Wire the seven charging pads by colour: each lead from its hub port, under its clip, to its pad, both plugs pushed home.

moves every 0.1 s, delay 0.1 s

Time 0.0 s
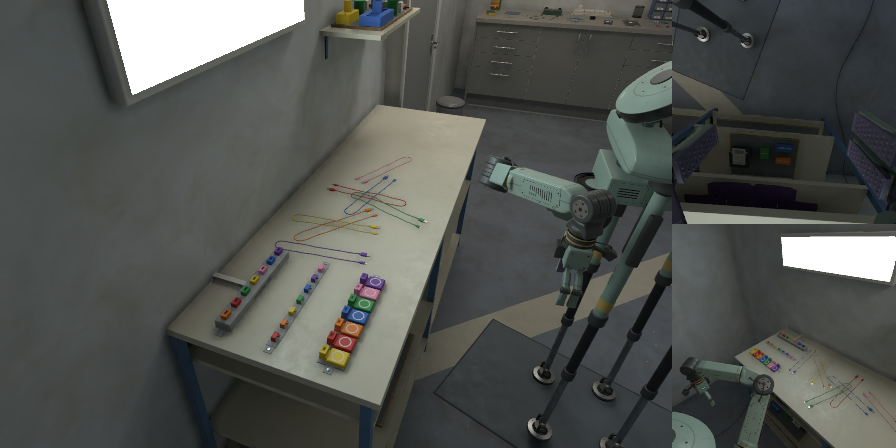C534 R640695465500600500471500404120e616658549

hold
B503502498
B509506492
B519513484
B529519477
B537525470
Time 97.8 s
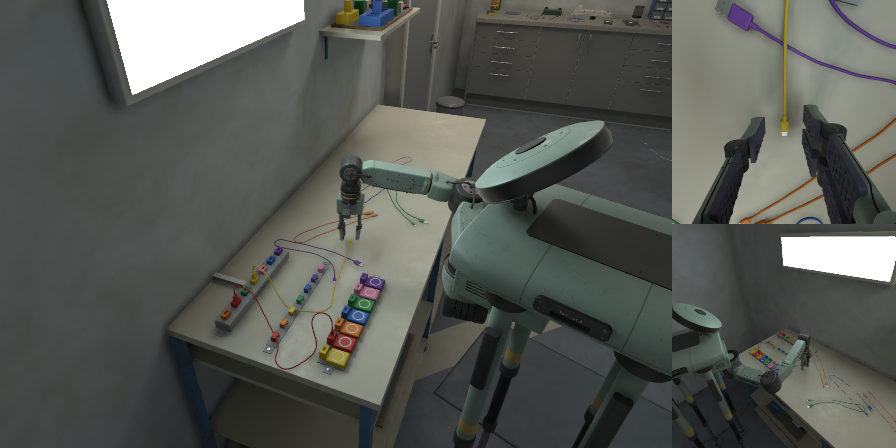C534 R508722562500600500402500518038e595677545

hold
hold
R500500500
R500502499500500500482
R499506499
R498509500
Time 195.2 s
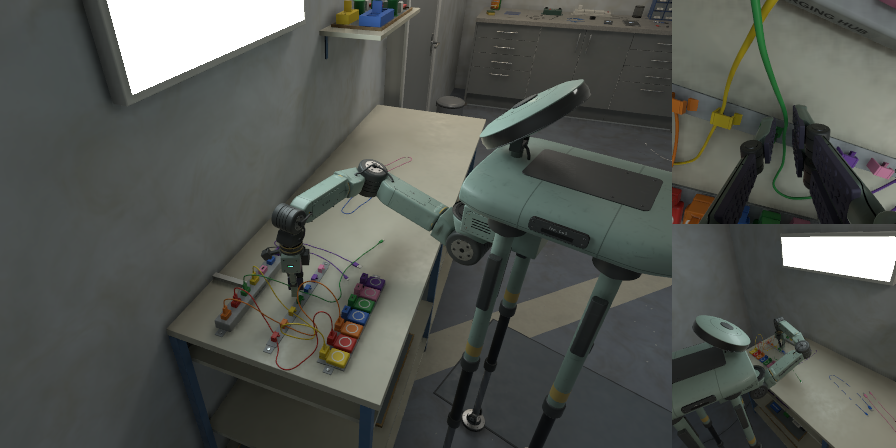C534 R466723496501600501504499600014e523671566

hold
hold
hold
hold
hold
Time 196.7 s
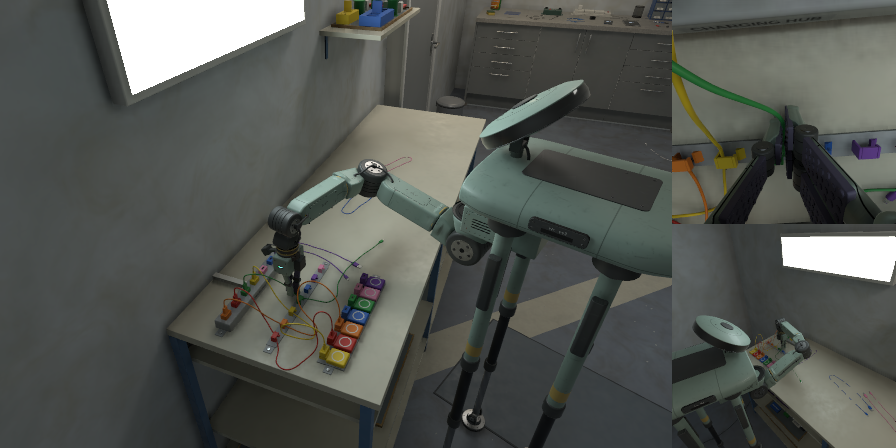C534 R463726497500600500548499588001e522670565

R496493492500509501500
R498492495500507501500
R498492495499506500516
R498494497
hold
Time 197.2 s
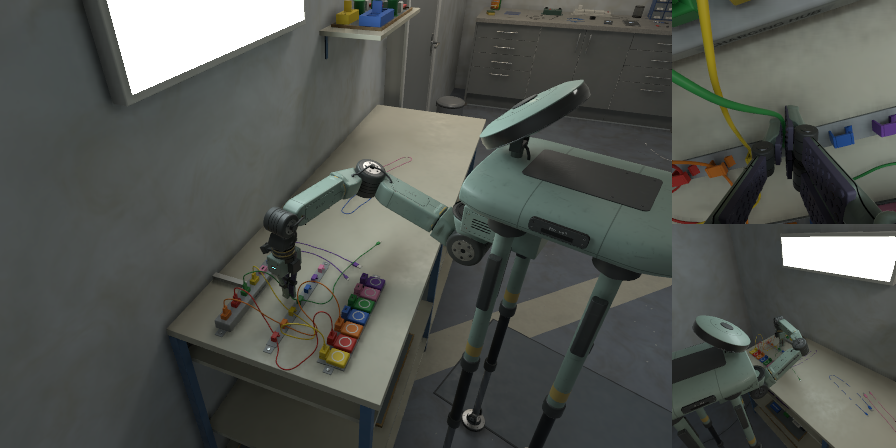C534 R461723493500600500563500577003e521668560

R500500500
hold
hold
R500499500500499500504
R501496501500496500500
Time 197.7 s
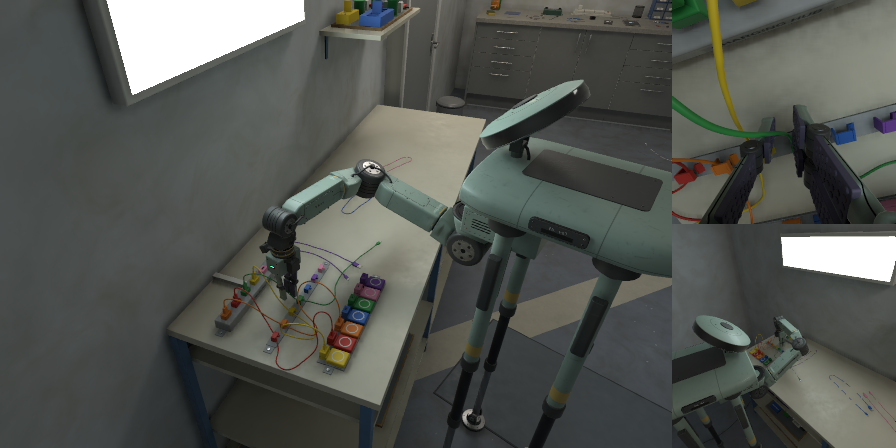C534 R461722493500600500564500577018e520668560

R501491502500492500514
R501483503501488500500
R501476504501487500513
R502475504500487500500
R502478504500489500500
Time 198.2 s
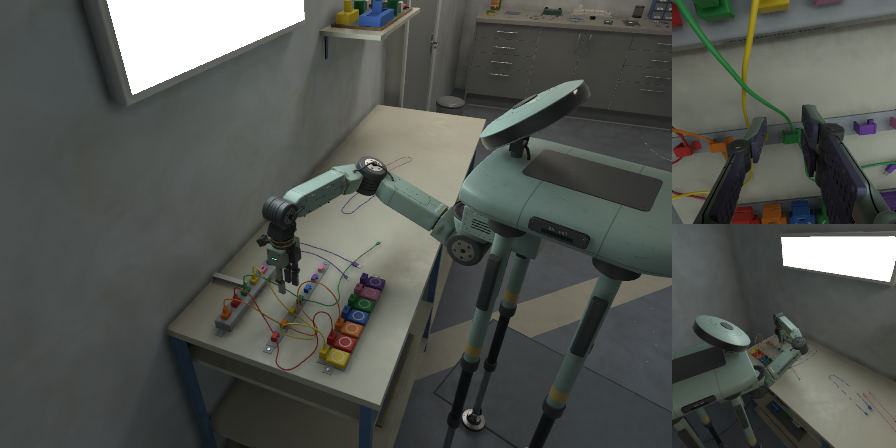C534 R461714494500600501549500587038e521665560

R501487503500493500500
hold
R500500500
hold
R500498500500499500500
R501490501500496500500
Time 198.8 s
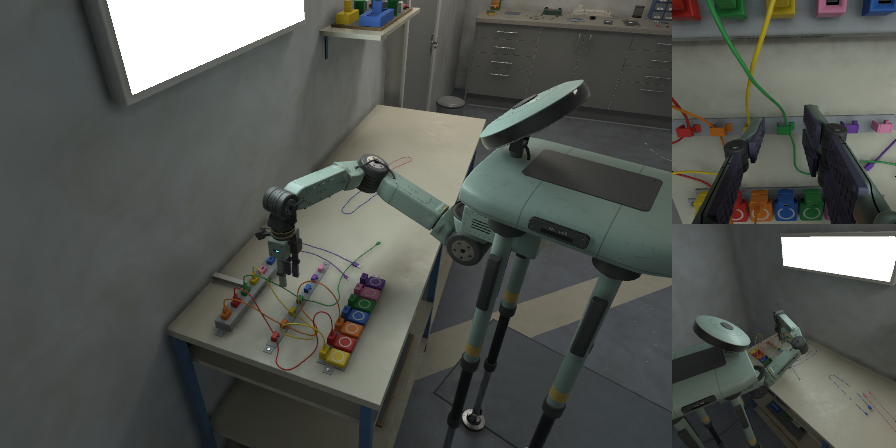C534 R462709495500600500541500591039e522663560

R504481504500491500500
R516480515500486500500
R528485526500481500500
R535493533500480499500
R537499535500481499500e528508539
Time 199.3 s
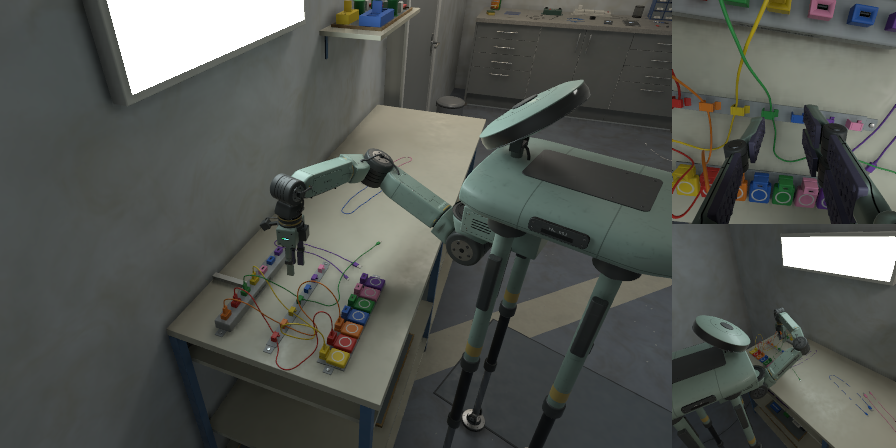C534 R468702501499600500521500598039e528661566

R538503535500482499500e530512539
R539505537500481499500e532514538
R539506537500481499500e533516535
R538506536500481499500e540508532
R539507536500481499500e546503529
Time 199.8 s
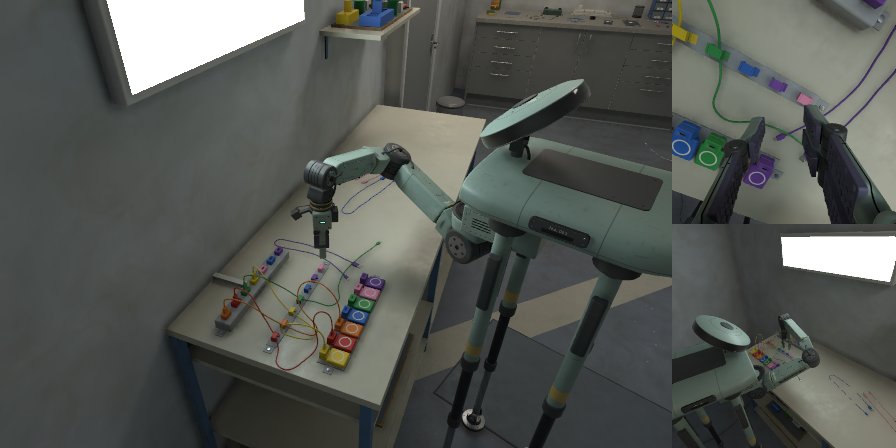C534 R488703520499600500487500599039e544667586

R538507535500482499500e549499525
R538507535500482499500e551501523
R539507536501481499500e554501520
R538507535500481499500e554505516
R537509535500481499500e557506513
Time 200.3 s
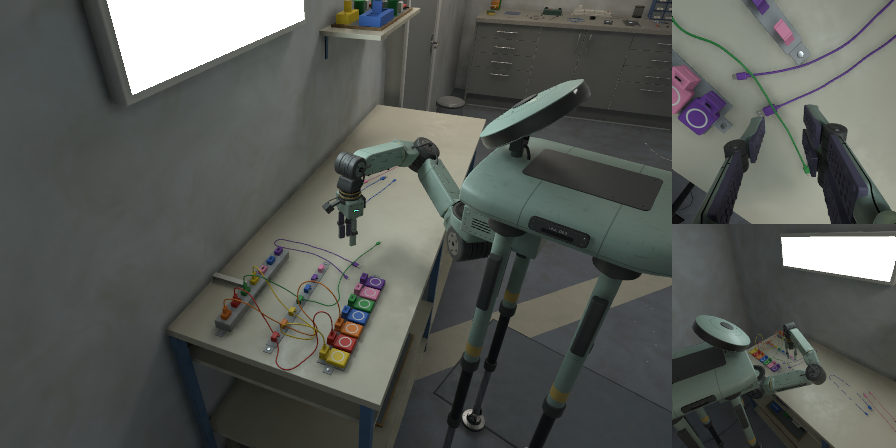C534 R508706539499600500454499589039e571668600

R534512532500482499500e554505508
R531516528500483499500e552501503
R527522525500484499500e543511503
R521526520501485499500e535511502
R514525514500487500500e526507499
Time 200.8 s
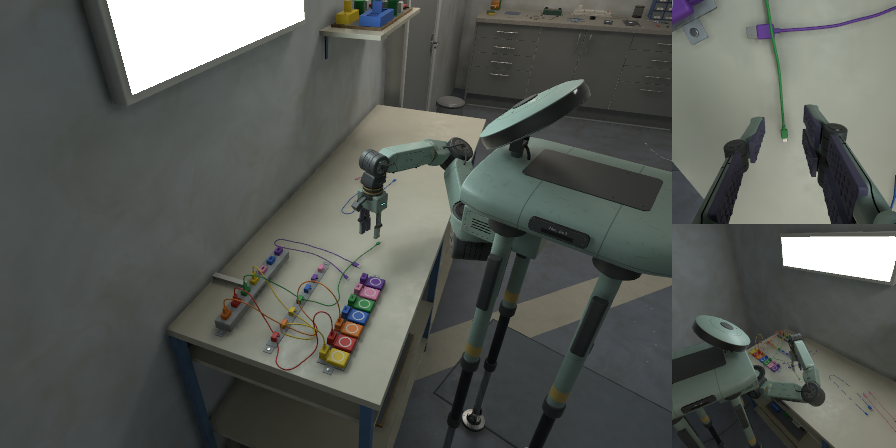C534 R526714555500600500428500569039e599672604

R509519509500491500500e517503498
R505510504e508504500
R502504501
hold
hold
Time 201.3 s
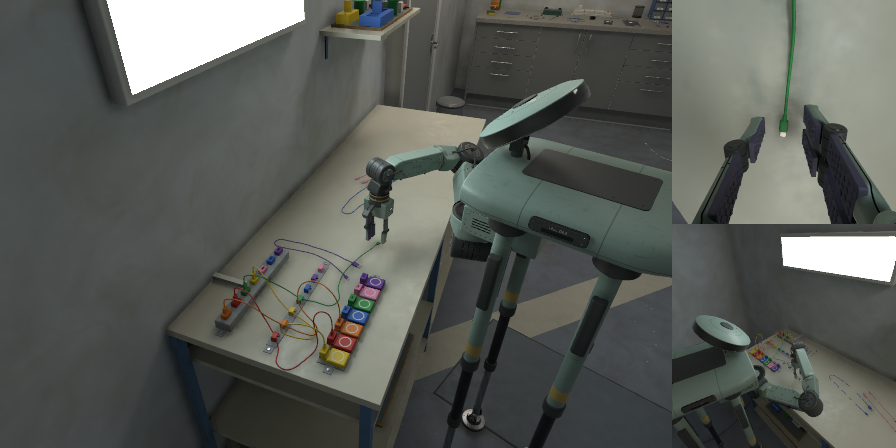C534 R530722559500600500419500558039e608675604

R500506501500505500482
R500513502501509500500
R500515501501507500500
R500512500500503500500
R499506500
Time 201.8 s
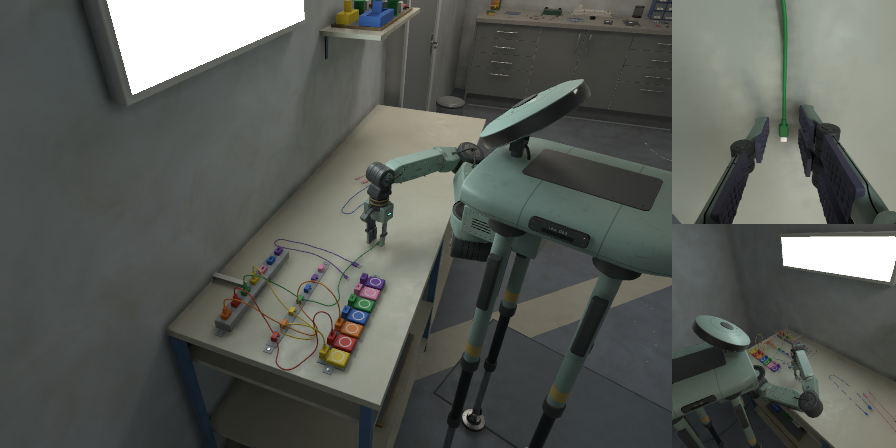C534 R531727560500600501424500565026e608675604

R500502500
hold
R500501500500500500489
hold
hold
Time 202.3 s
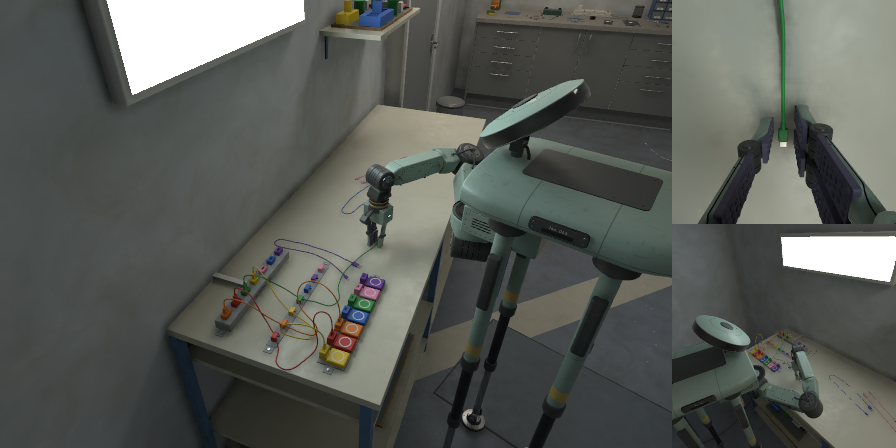C534 R530728560500600500425500566020e608676605

hold
R500500500
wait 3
R500489500
R499477499
R497470496
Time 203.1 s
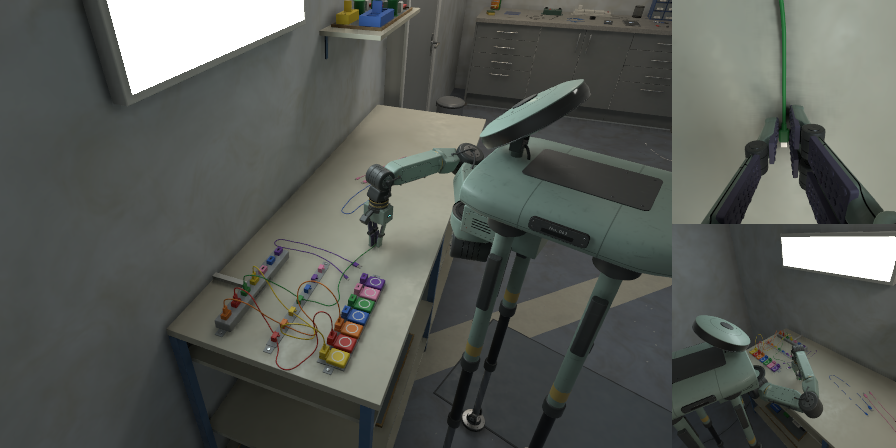C534 R530727560500600500425500566011e608675604

R494467492499500501500
R487464484497501503500
R480462476496502504500
R474460469496502504500
R472460465495502505500
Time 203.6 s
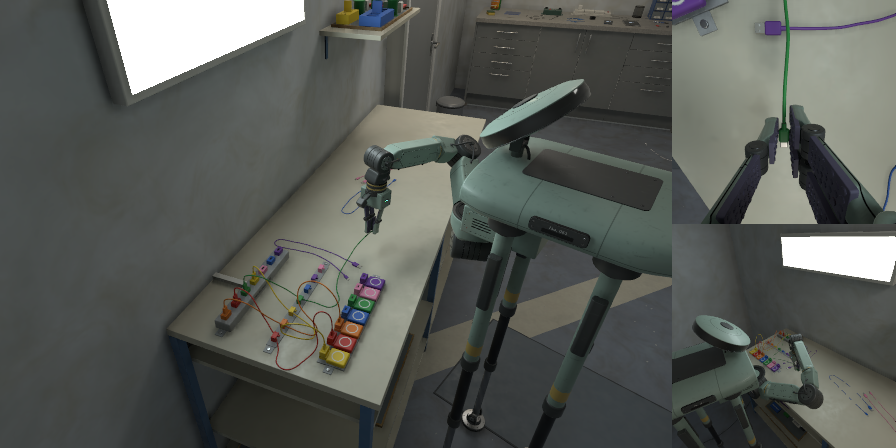C534 R525708553496600497426499567011e602666602

R472463463495502505500e465483492
R472465461495502505500e457491493
R473468457495502504500e452495492
R474473454494502504500e450497489
R475478450494502503500e450496485
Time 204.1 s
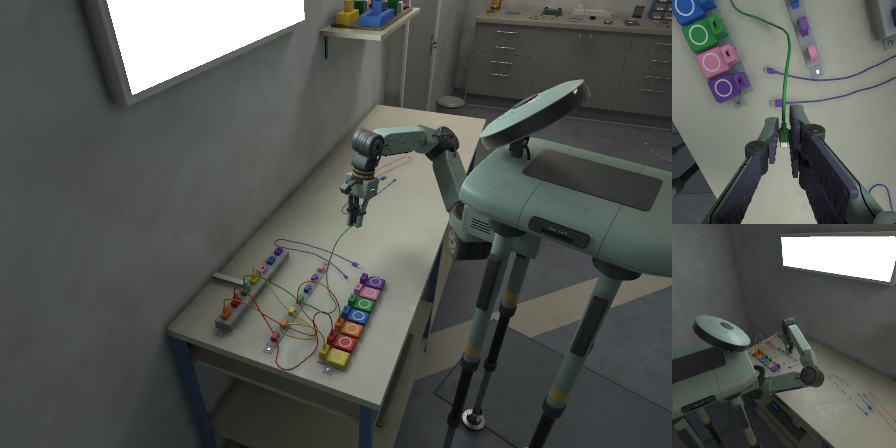C534 R510688533488599489428499570011e580657598

R476482448494502502500e449497481
R477486446495501501500e445502477
R478490445495501501500e449501473
R479493445495502501500e451503470
R480495444495504500500e453503467
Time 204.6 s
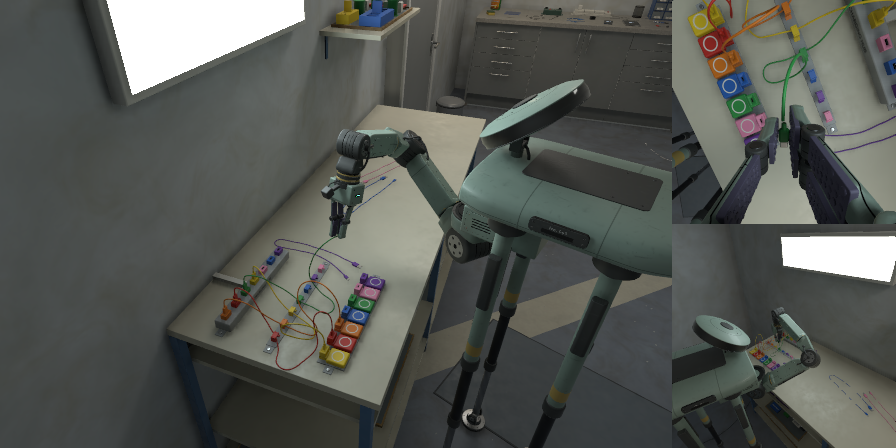C534 R498679504485597480430504571011e552656586

R483505452497511497500e458507468
R486516463499518493500e469503471
R493527484501523491500e486501485
R501532503504526491500e492509497
R506534517506527491500e498511506
